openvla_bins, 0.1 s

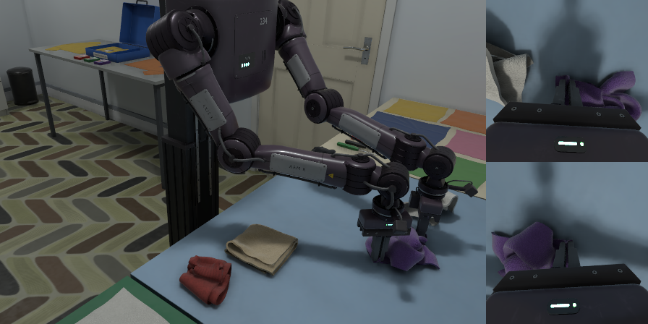R 330 227 971, -1 90 45, -100 1 -5, 4. L 473 188 1055, -2 90 44, -31 42 -86, 7. Base. Camera 1425, 2 -90 -45

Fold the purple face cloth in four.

128 128 128 128 128 128 0 128 128 128 128 128 128 15 128 128 128
